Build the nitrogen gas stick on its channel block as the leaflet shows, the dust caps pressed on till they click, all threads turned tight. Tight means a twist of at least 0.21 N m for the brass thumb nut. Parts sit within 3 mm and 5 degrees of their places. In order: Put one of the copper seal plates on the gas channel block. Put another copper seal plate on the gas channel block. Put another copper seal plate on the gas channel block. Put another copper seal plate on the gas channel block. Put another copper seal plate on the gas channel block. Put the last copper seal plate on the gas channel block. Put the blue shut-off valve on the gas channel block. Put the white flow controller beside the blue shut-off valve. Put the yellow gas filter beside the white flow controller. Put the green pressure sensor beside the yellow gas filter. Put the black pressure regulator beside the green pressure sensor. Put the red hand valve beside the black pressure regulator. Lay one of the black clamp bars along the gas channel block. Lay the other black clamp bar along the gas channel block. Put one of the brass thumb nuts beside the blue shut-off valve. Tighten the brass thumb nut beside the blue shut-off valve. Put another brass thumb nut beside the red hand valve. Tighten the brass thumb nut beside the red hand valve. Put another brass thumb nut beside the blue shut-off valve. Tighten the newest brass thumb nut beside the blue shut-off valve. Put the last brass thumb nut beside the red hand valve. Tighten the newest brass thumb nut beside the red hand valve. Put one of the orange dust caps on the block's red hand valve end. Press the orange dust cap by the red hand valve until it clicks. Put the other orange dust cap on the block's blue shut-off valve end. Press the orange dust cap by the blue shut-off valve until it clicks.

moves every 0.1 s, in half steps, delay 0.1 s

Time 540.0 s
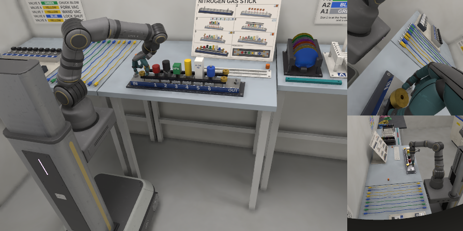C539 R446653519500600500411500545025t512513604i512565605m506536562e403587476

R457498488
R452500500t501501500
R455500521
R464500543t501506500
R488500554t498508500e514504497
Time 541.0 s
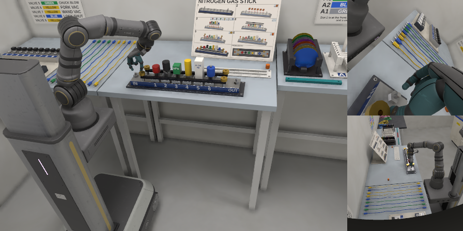C539 R442652526500600500411500545021t511517604i512565605m506536562e403587477

R506500451t502496500
R481500456
R461500472t505497500
R452500497t506500500
R455500521t505503500
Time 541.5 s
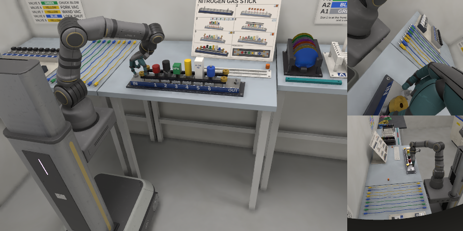C539 R441653518500600500411500545030t511508604i512565605m506536562e397584478

R465500542t503506500
R486500553t500508500
R516500556t496508500
R541500539t493506500
R555502508t492501500
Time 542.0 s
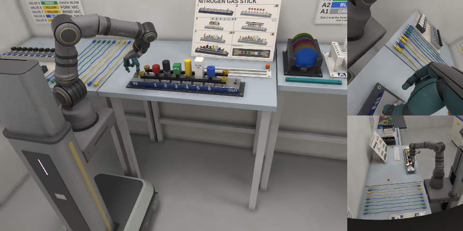C539 R436652524500600500411500545022t520516604i512565605m506536562e396584479

R549502477t493497500
R534502456t495494501
R510502449t498492501
R482500455t502492501
R461500472t505495501
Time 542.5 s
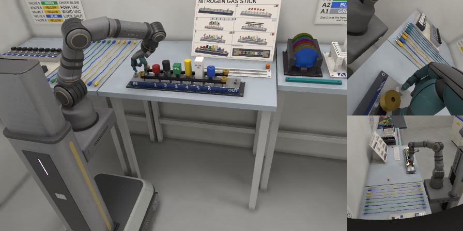C539 R444653520500600500410500545024t506514604i512565605m506536562e401586476

R452500497t507498501
R455500521t507502500
R464500543t505506500
R486500553t501509500e514504497
R516500556t496510500
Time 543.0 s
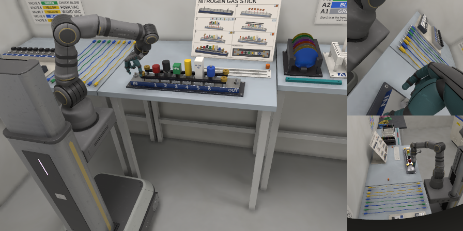C539 R437653520500600500411500545033t518505605i512565605m506536562e394583479

R542500538t493507500
R557502509t491502499
R550502478t492497500
R534502456t494494500
R509502451t498491501
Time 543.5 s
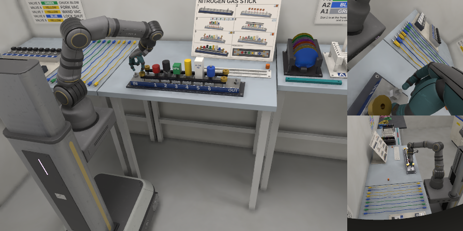C539 R443653525500600500410500545017t510521603i512565605m506536562e404587476

R482500455t501491501
R463500473t505494501
R453500495t507498500
R455500521t507503500
R462500542t505507500
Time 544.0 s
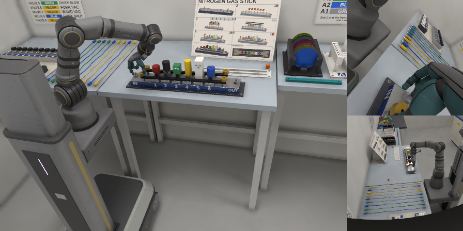C539 R440653518500600500411500545033t509505604i512565605m506536562e397584477

R486500553t502510500
R516500556t497511500
R543500540t494509500
R557502509t492503500
R550502478t492498500
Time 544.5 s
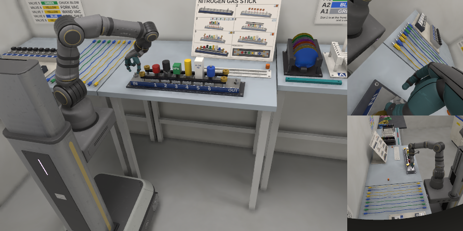C539 R438653526500600500411500545020t519519604i512565605m506536562e399585478

R534502456t493494500
R509502451t497491501
R484502456t500491501
R483502472t505493501
R508502491t507498501
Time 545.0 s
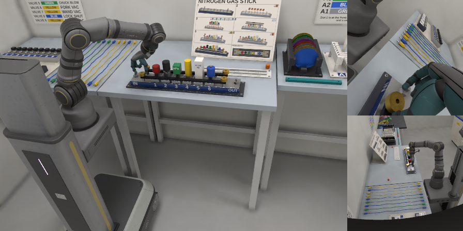C539 R444653520500600500411500545026t505513604i512565605m506536562e402586476

R528502504t508502501e535518483
R529502507
R516502506t501503500
hold
hold
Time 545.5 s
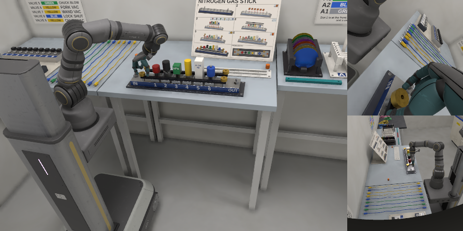C539 R446654519500600500411500545027t513511605i512565605m506536562e405588474

hold
R499496502
R496494499
R477496487
R459498478
R440500489
